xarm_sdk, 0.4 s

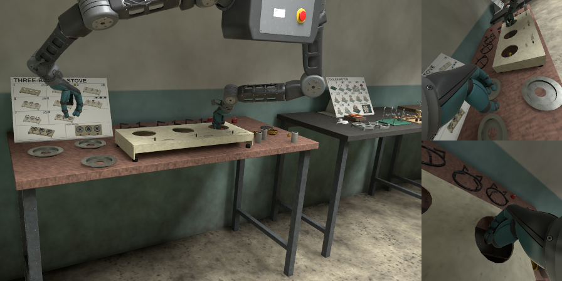R 403 -132 56, 1 0 -100, 94 -34 1, 0, tips 24 45 122, 23 56 124, 6 58 124, -10 43 57. L 465 538 178, -1 0 -100, -42 91 0, 27, tips 15 -26 125, 24 -68 125, 6 -68 125, -10 -40 66. Base. Camera -932 943 490, 76 -59 -27, -60 -80 6
right.set_servo_cartesian([402.7, -132.0, 55.9, 179.4, -0.4, 69.9])
right.set_gripper_position(0)
right.move_thumb(24.1, 44.9, 121.8)
right.move_index(23.0, 56.3, 124.3)
right.move_middle(6.1, 57.8, 124.3)
right.move_ring(-9.8, 42.6, 57.1)
left.set_servo_cartesian([464.7, 538.1, 178.3, 180.0, -0.3, -155.0])
left.set_gripper_position(240)
left.move_thumb(14.8, -25.6, 124.6)
left.move_index(23.5, -67.7, 125.2)
left.move_middle(6.2, -67.7, 125.0)
left.move_ring(-9.9, -40.3, 66.1)
base.move(0.0, 0.0, 0.0)

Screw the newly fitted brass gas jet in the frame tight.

right.set_servo_cartesian([399.8, -135.5, 54.6, 179.6, 0.0, 69.9])
right.set_gripper_position(228)
right.move_thumb(11.7, 23.1, 124.3)
right.move_index(24.0, 64.4, 125.2)
right.move_middle(6.1, 64.9, 125.3)
right.move_ring(-9.8, 40.7, 65.1)
left.set_servo_cartesian([463.9, 537.0, 177.6, 180.0, -0.4, -155.0])
left.move_thumb(14.7, -25.7, 124.6)
left.move_index(23.5, -67.6, 125.3)
left.move_middle(6.2, -67.8, 125.0)
left.move_ring(-9.9, -40.1, 65.8)
